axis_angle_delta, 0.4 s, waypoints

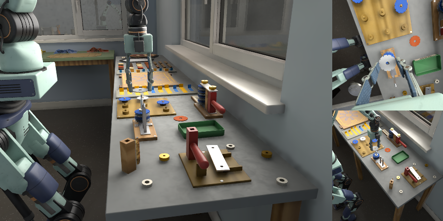R 426 -21 145, 0 1 -100, 100 0 0, 56. Base. Camera 366 -1000 384, 15 93 -33, 99 -16 -1

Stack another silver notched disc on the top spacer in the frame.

position: 0.3 -0.8 -0.8; rotation: -0.99 -0.14 -0.04 0.8; gripper: 5.0
base: 0.0 0.0 0.0
